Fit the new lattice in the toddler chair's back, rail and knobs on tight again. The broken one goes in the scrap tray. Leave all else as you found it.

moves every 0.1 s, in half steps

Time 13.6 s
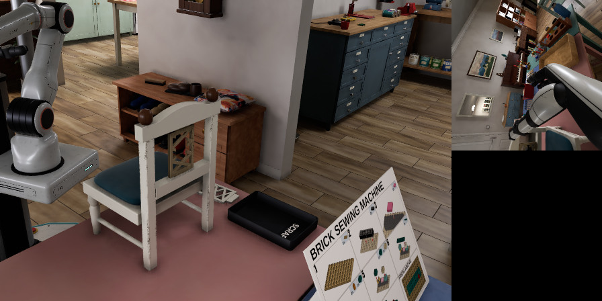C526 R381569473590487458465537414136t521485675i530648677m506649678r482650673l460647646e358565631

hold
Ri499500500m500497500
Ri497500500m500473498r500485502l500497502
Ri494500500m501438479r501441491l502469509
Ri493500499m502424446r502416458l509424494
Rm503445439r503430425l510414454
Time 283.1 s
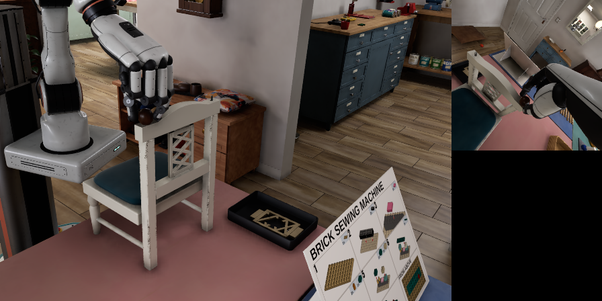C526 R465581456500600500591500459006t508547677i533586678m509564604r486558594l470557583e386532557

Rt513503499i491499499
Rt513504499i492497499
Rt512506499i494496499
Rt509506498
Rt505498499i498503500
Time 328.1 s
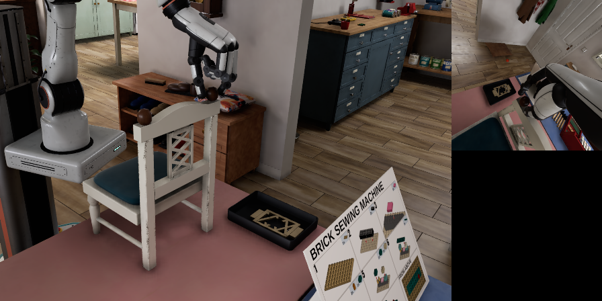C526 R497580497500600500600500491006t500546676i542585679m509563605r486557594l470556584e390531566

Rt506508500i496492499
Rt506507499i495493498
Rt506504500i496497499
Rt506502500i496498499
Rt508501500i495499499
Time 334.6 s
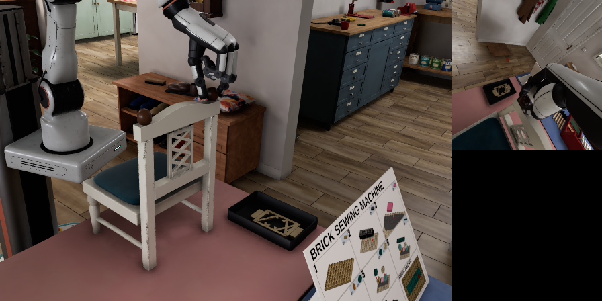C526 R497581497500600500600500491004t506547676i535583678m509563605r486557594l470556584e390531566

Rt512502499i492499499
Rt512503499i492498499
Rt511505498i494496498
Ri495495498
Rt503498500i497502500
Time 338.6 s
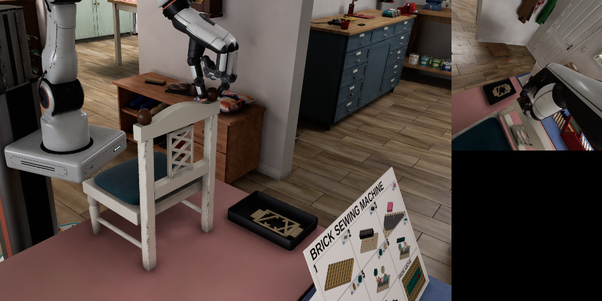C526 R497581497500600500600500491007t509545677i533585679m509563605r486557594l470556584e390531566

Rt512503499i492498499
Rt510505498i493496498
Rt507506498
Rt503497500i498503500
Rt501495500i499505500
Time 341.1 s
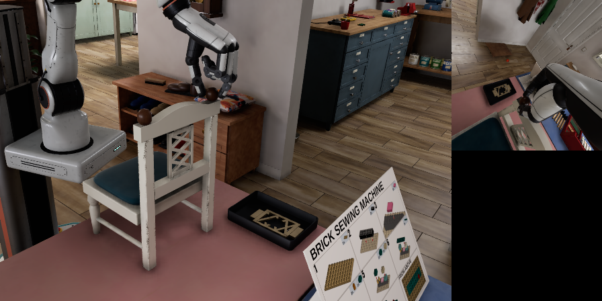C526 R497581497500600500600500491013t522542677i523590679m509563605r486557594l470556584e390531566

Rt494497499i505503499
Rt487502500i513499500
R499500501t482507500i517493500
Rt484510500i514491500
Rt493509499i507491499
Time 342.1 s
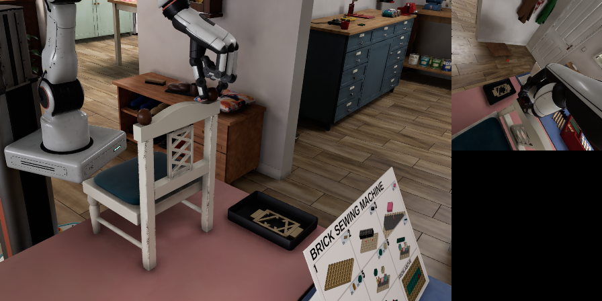C526 R497581497500600500600500491000t503550677i539580678m509563605r486557594l470556584e390531566

Rt508501499i494500499
Rt510501499i493500499
Rt511502499i492500499
Rt512503499i492499499
Rt512504499i493497499
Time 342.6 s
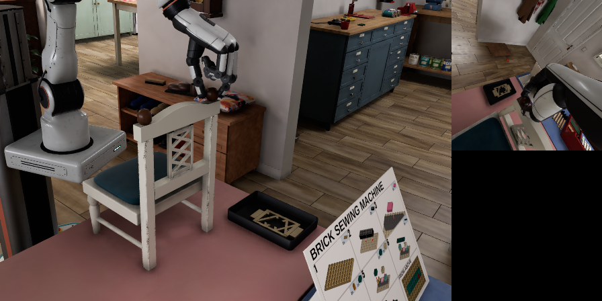C526 R497581497500600500600500491009t511544676i530586679m509563605r486557594l470556584e390531566

Rt510505499i494496499
Rt505499500i496501500
Rt502497500i498503500
Rt501495499i500505499
Rt498496499i503504499
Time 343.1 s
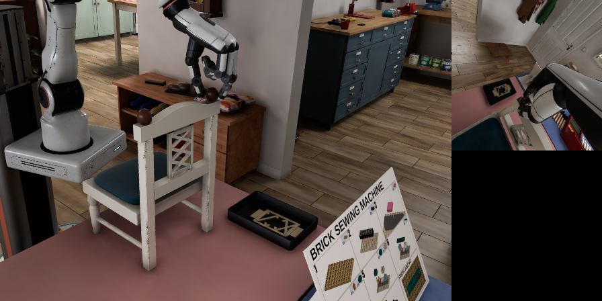C526 R497581497500600500600500491015t521540677i522591679m509563605r486557594l470556584e390531566

Rt490500500i510501500
Rt483505500i515495500
Rt482510500i516491500
Rt489510500i509491500
Rt498509500i502492500
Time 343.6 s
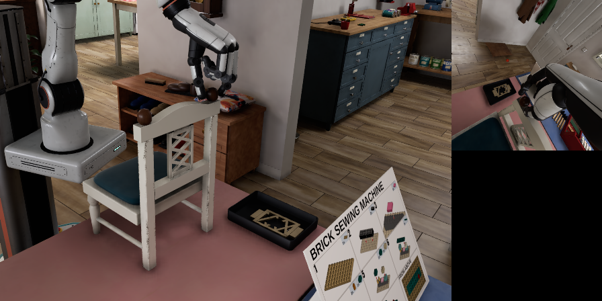C526 R497581497500600500600500491006t501546676i542585679m509563605r486557594l470556584e390531566

Rt505508500i497492499
Rt506507499i495493498
Rt506504500i496497499
Rt507503500
Rt508501500i496499499
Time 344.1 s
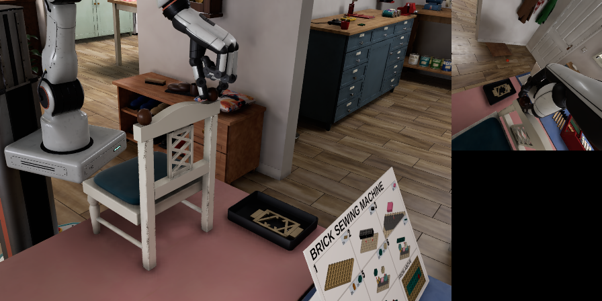C526 R497581497500600500600500491001t503550676i538581678m509563605r486557594l470556584e390531566

Rt510501499i494500499
Rt511501499i492500499
Rt513502499i492499499
Rt512503499i492498499
Rt510505498i493496498
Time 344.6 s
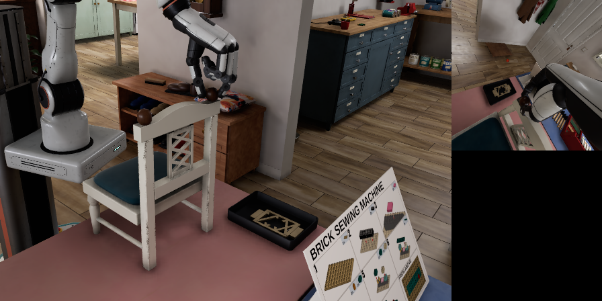C526 R497581497500600500600500491011t515543677i527588679m509563605r486557594l470556584e390531566

Rt508506498
Rt503498500i497502500
Rt501495500i499505500
Rt499495500i501505500
Rt493498500i507502500
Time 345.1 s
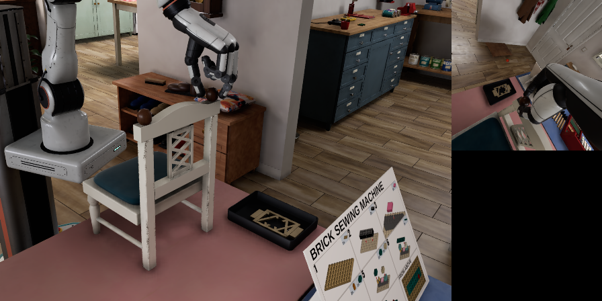C526 R497581497500600500600500491017t521539676i523592679m509563605r486557594l470556584e390531566

Rt486503500i514497500
Rt482508500i517492500
Rt486510500i512491500
Rt495509499i505492499
Rt502509500i498492499
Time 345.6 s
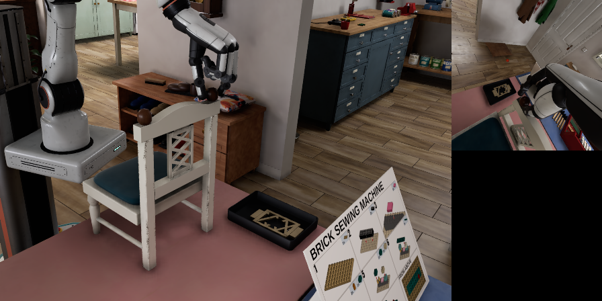C526 R497581497500600500600500491006t501546677i542585679m509563605r486557594l470556584e390531566

Rt506508499i496492498
Rt506505500i496495499
Rt506503500i496498500
Rt507502500i496499499
Rt509501500i495500499
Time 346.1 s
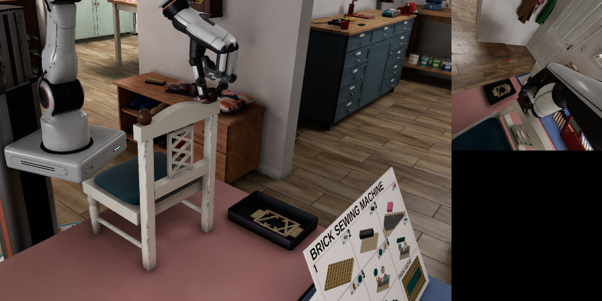C526 R497581497500600500600500491001t504550677i538581679m509563605r486557594l470556584e390531566

Rt511501499i494500498
Rt512501499i492500499
Rt512503499i491499499
Rt511504499i492497499
Rt509505498i494496498
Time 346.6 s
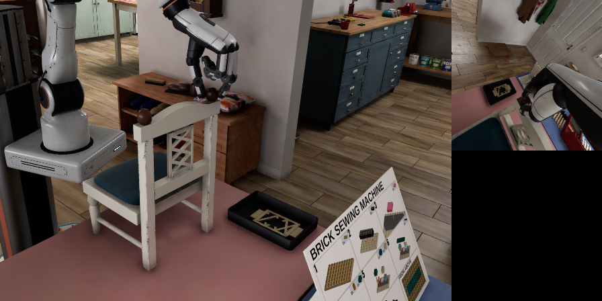C526 R497581497500600500600500491011t517543677i526588679m509563605r486557594l470556584e390531566

Rt505499499i497501499
R497498500t502496500i499504500
Rt501495500i500505500
Rt496497500i504503500
Rt488501500i511500500
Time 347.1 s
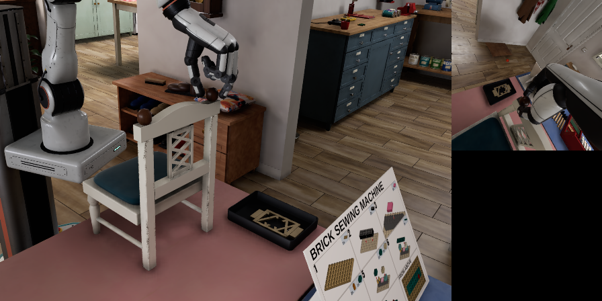C526 R497581497500600500600500491018t521538677i524593678m509563605r486557594l470556584e390531566

Rt482506500i516494500
Rt483510500i515491500
Rt491510500i508491500
Rt500509499i501492499
Rt505508499i496492499
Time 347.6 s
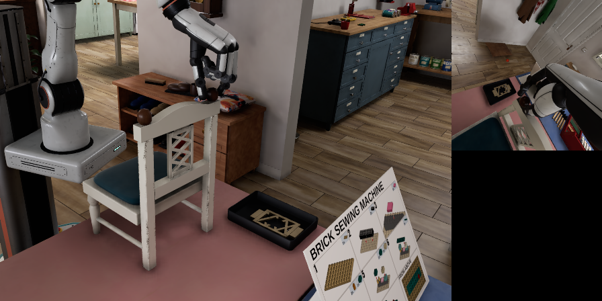C526 R497581497500600500600500491004t501548677i542584679m509563605r486557594l470556584e390531566

Rt506506500i495493499
Rt506504500i496497499
Rt507503500i497498499
Rt508502500i496499499
Rt509501499i495499499
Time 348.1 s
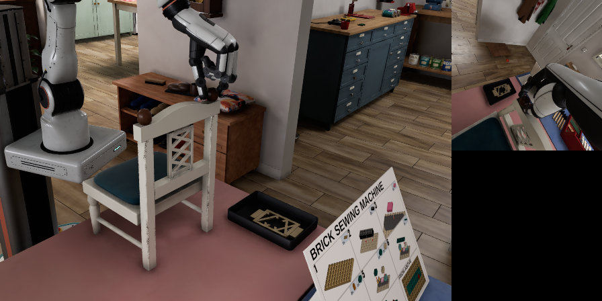C526 R497581497500600500600500491002t505549677i537582679m509563605r486557594l470556584e390531566

Rt510501499i494499499
Rt510502499i493499498
Rt510503499i494498498
Rt509504499i495497499
Ri496496499
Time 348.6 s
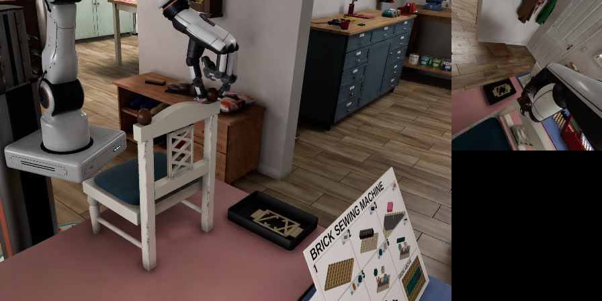C526 R497581497500600500600500491010t515543677i528588679m509563605r486557594l470556584e390531566

Rt502497500i499503500
Rt499495500i500505500
Rt497496500i502504500
Rt493500500i507501500
Rt488505500i512496500
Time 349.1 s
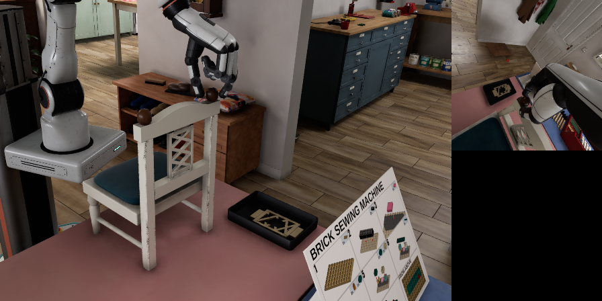C526 R497581497500600500600500491017t515539677i528592679m509563605r486557594l470556584e390531566

Rt487508500i513492500
Rt491509499i508492499
Rt498508499i502493499
Rt504507500i497493499
Rt506507500i495493499
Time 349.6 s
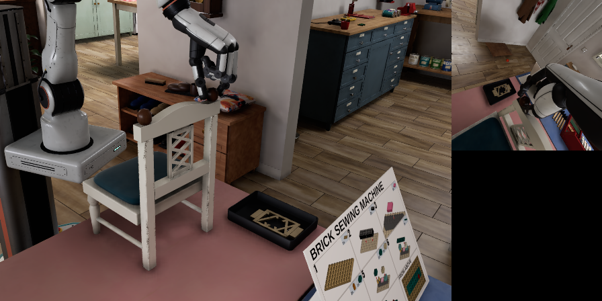C526 R497581497500600500600500491001t502550676i541581678m509563605r486557594l470556584e390531566

Rt506505500
Ri497497499
Rt506503500
Ri498498499
Ri498498499
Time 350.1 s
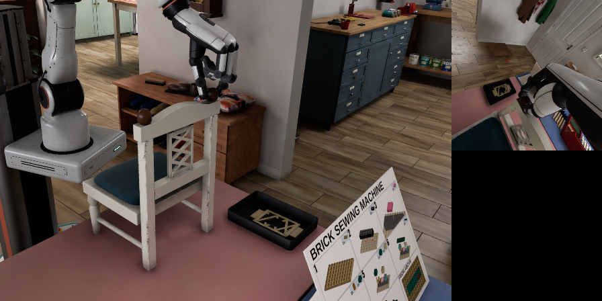C526 R497581497500600500600500491001t504549677i538581678m509563605r486557594l470556584e390531566

hold
Rt506503499i498498499
Ri498498499
hold
Rt499500500i501502500
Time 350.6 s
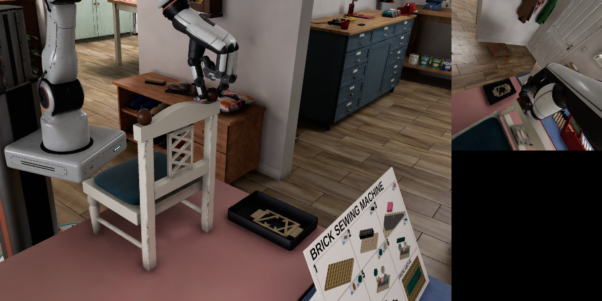C526 R497581497500600500600500491003t506548676i537582678m509563605r486557594l470556584e390531566

Rt498498500i503504500
Rt497498500i503504500
Rt497499500i503502500
Rt497501500i503500500
Rt497502500i503498500
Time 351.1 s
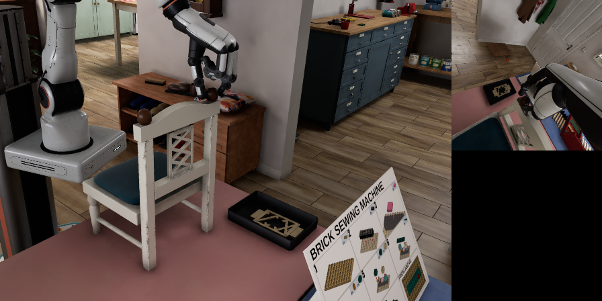C526 R497581497500600500600500491007t502546676i541586678m509563605r486557594l470556584e390531566

Rt498503500
Rt501504500i500497500
Rt504505500i497495500
Rt506507500i495493499
Rt507505500i495494499
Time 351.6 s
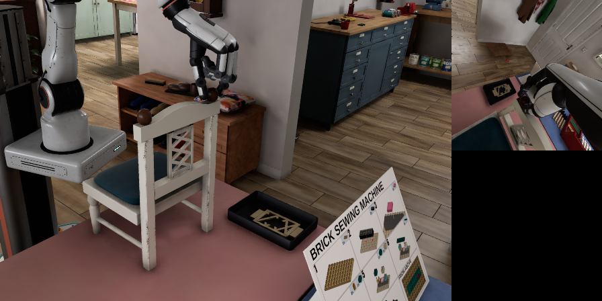C526 R497581497500600500600500491000t502550677i540580678m509563605r486557594l470556584e390531566

Ri497497499
hold
hold
Rt505504500
hold
Ri498497499
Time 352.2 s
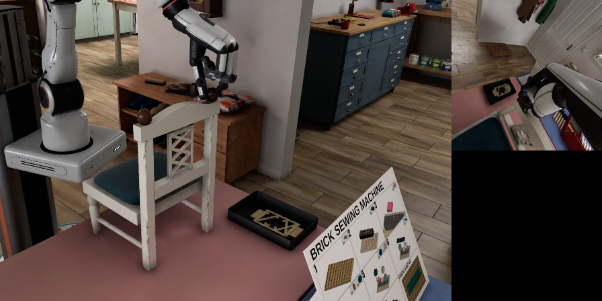C526 R497581497500600500600500491000t503550677i538581678m509563605r486557594l470556584e390531566

hold
hold
Rt504505499i498496499
Rt502502499i501498499
Rt498499500i503502500
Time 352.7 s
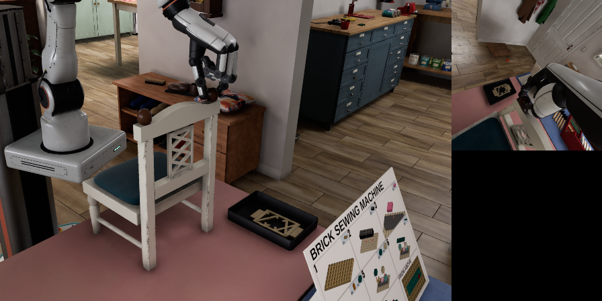C526 R497581497500600500600500491001t503550676i539581678m509563605r486557594l470556584e390531566

Rt497497500i504504500
Rt501495500i500507500
Rt508492500i493509500
Rt516491500i486509500
Rt517493500i484506500
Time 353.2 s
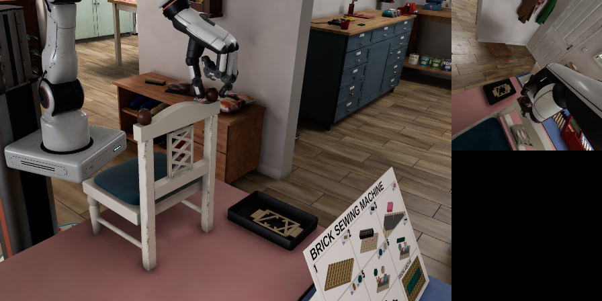C526 R497581497500600500600500491014t510542676i533591678m509563605r486557594l470556584e390531566

Rt498501500i501499500
Rt502500500i496501500m500499500
Rt504499500i495502500l500499501
Rt509505500
Rt504506500i497496500
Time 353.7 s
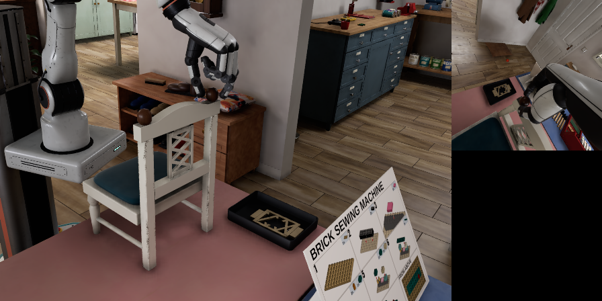C526 R497581497500600500600500491015t521542677i522595678m509562605r486557594l469555585e390531566

Rt501505500i499494500
Rt501499500i500494500
Rt501501499i500498499
Rt501506498i501495498m500500499r499500498l501500499
Rt500508498i500494498m500500495r500500496l501501496
Rt500507499r500500496
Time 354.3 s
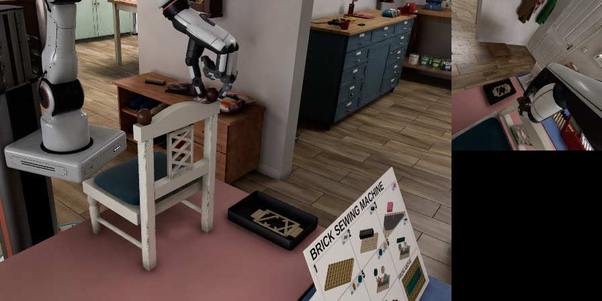C526 R497581497500600500600500491011t521543676i522590678m509562602r486557591l470556582e390531566

Rt500506499m500500495r500500496l501501496
Ri501495499m500500496r500500496l500501497
Rm500500496r500500496l500500497
Rm500500496r500501496l500501497
hold
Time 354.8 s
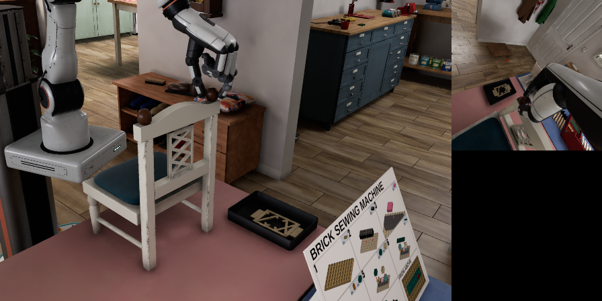C526 R497581497500600500600500491011t521543677i522590678m509562596r486558585l470557577e390531566

hold
Rm500500499r499502499
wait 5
Rt500504499i500496499m500500501r500500501l500500501
Rt500497500i500503500m500500503r500499503l500500502
Rt499495500i501505500m500500504r500499504l500499503
Rt493497500i506503500m500500504r500500504l501499503
Rt486502500i513499500m500500504r500500503l501500503
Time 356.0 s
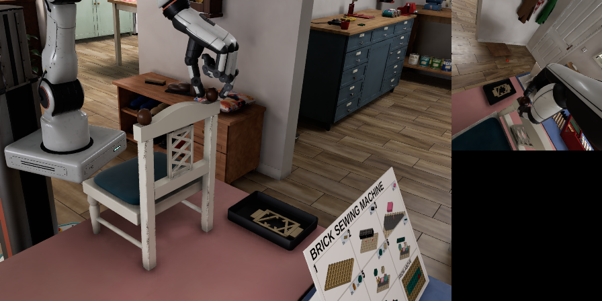C526 R497581497500600500600500491017t519539677i524594678m510562598r486558588l469557579e390531566

Rt482507500i517493500r500500503
Rt485509500i514491500m500500503l501500502
Rt494509500i506491500r500500502
Rt502509500i499492499m500500502
Rt506508499i495492498r500500501l500500501
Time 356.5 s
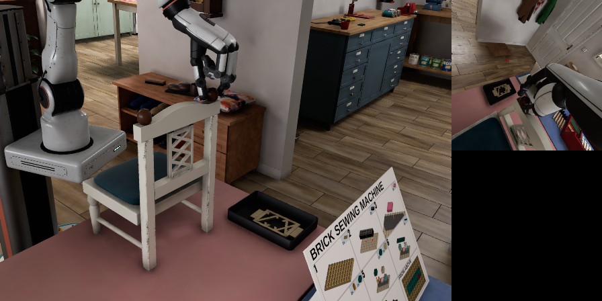C526 R497581497500600500600500491001t501550677i541582678m510562603r486559592l470557582e390531566

Rt507505500i496495499r500500501
Ri497498500m500501501l500500501
Rt507502500i496499499r500500501
Rt509502499i495500499
Rt511501499i493500499
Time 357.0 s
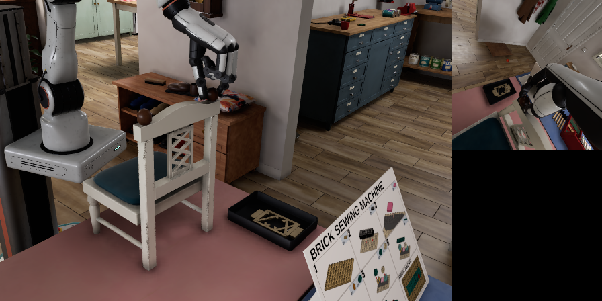C526 R497581497500600500600500491002t504549677i537582678m510563604r486558593l469557583e390531566

Rt512502499i492500499
Rt513503499i492499499m500500501l501500501
Rt512505498i493497498
Rt510506498i494496498
Rt505500500i496501500
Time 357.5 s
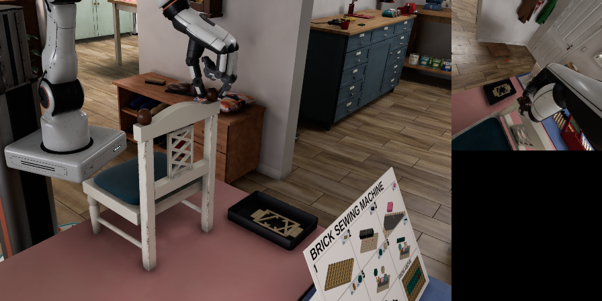C526 R497581497500600500600500491011t519543677i524589678m510563605r486559593l470557584e390531566

Rt502497500i498504500
Rt500496500i499505500r500500501
Rt496497500i503504500
Rt489500500i511500500
Rt483506500i516495500
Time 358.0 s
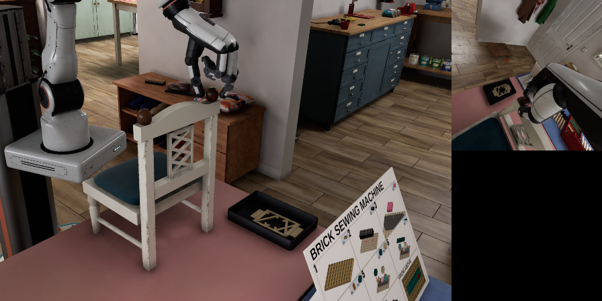C526 R497581497500600500600500491018t517539677i527594678m510563605r486558594l470557584e390531566

Rt483510500i516491500
Rt490510499i509491499
Rt499509499i502492499
Rt505508499i496492499
Rt506507500i495493499
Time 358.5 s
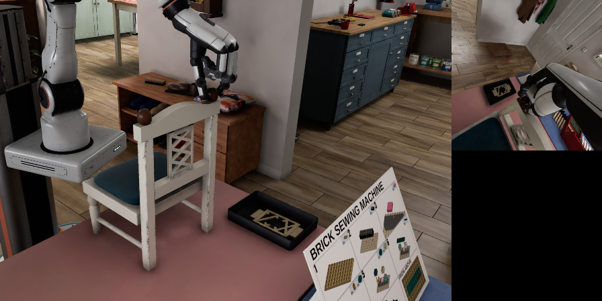C526 R497581497500600500600500491000t502551676i540581678m510563605r486558594l470557585e390531566

Rt506504500i496497499
Rt507503500i497498499
Rt509502500i496499499
Rt510501499i494500499
Rt512501499i492500499
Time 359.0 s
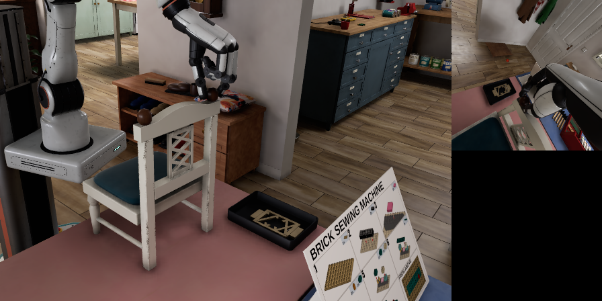C526 R497581497500600500600500491003t505549677i536583678m510563605r486558594l470557585e390531566

Rt513502499i492499499
Rt512504499i492498499
Rt511505498i493496498
Rt509506498
Rt504498500i497502500
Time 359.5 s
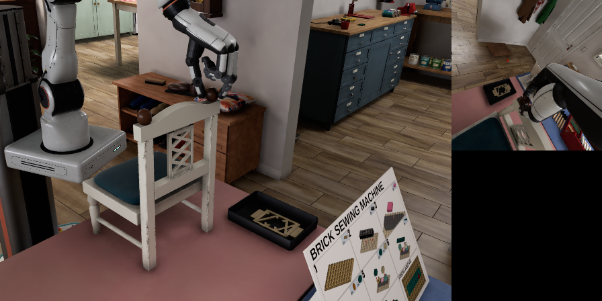C526 R497581497500600500600500491012t519543677i523589678m510563605r486558594l470557585e390531566

Rt502496500i499505500
Rt499496500i501505500
Rt493499500i508502500
Rt485503500i514497500
Rt482508500i517492500
